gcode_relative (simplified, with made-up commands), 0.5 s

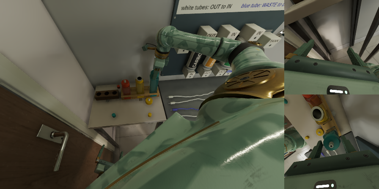R 409 -391 1009, 10 10 -99, 67 -74 0, 62. L 285 34 726, 68 -62 -39, -73 -52 -46, 110. Base. Head -39 54. Camera 102 -46 1428, 46 -37 -81, -63 -78 0

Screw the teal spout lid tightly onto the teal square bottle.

T1 G91 G1 X0.2 Y-0.2 Z0.5 A0.1 B0.0 C2.2 S37.7
